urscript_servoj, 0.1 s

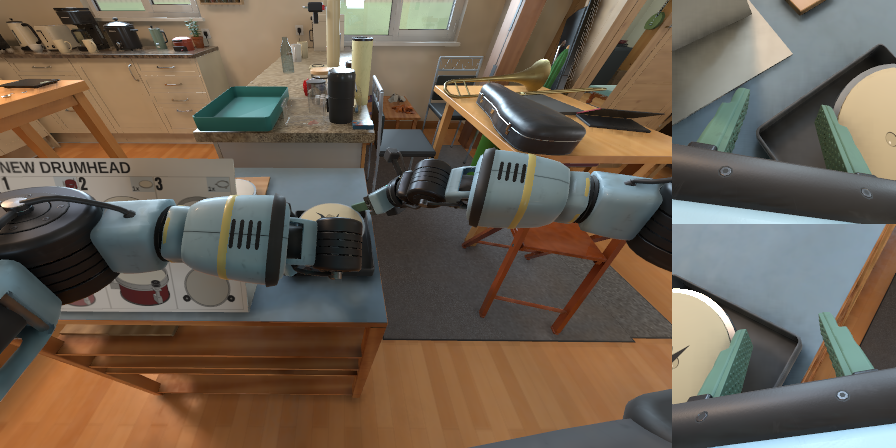R joints 123 42 -102 94 -119 36 37, 688 -154 72, 64 37 -67, 52 -86 2, 61. L joints 122 6 -102 98 -129 109 125, 551 54 69, 59 45 -67, 59 -81 -3, 61. Torso joints 329. Base. Head -8 44. Camera 221 -10 453, 72 -9 -69, -13 -99 0
servoj([2.1411, 0.7246, -1.7846, 1.6337, -2.0753, 0.6205, 0.6539]) # right
rq_move(112) # right
servoj([2.1357, 0.1125, -1.7859, 1.7190, -2.2459, 1.9002, 2.1877]) # left
rq_move(114) # left
set_torso([0.329])
set_base([0.000, 0.000, 0.0000])
set_head([-0.1315, 0.7646])

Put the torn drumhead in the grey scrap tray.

servoj([2.1052, 0.7128, -1.7889, 1.6225, -2.1050, 0.5924, 0.6707]) # right
rq_move(110) # right
servoj([2.1448, 0.1015, -1.8493, 1.7076, -2.2350, 1.8367, 2.2269]) # left
rq_move(112) # left
set_torso([0.332])
